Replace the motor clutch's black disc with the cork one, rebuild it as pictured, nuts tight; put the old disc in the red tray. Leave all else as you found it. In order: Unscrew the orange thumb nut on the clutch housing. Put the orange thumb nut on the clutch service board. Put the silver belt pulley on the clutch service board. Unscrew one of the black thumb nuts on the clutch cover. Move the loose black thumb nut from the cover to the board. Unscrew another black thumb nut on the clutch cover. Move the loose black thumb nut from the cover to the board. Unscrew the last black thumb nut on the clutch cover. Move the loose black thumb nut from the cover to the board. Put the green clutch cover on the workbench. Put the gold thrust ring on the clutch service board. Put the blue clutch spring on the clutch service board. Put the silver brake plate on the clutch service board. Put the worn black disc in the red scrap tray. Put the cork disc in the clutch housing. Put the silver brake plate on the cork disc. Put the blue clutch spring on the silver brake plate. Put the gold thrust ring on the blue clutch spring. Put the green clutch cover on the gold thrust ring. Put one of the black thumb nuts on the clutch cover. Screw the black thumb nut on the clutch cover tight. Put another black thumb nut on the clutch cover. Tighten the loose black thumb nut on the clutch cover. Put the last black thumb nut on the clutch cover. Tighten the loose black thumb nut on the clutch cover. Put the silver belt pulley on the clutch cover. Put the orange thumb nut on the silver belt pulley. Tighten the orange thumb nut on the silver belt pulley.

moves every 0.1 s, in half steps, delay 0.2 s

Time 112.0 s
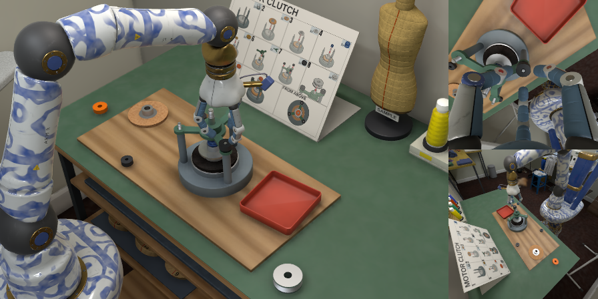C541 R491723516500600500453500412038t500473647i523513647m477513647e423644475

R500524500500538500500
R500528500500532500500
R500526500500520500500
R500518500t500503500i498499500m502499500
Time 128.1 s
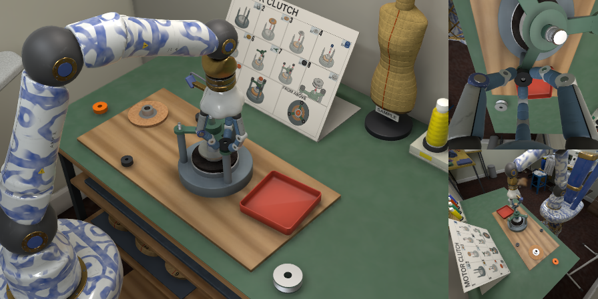C541 R491730516500600500588500547024t500480646i517510647m482510646e427644472

R500498500500392500500e509502485
R500498500500392500500
R500498500502392500500i487492494m513494494
R500498500500392500500
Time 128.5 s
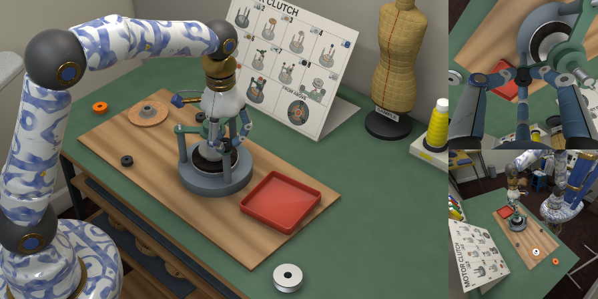C541 R491730516500600500525500597024t500480646i517510647m482510646e429645469

R500498500500392500500
R500498500500392500500
R500498500500392500500
R500498500500392500500
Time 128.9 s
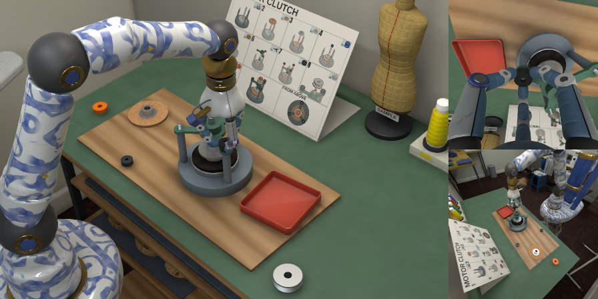C541 R491730516500600500437500577024t500480646i518509647m483510646e430645467

R500498500502392500500
R500498500502392500500t500508497i490494495m510495496
R500498500500392498500t500503499i496498499m503498499
R498498500500400498500t500499500i501500500m499500500
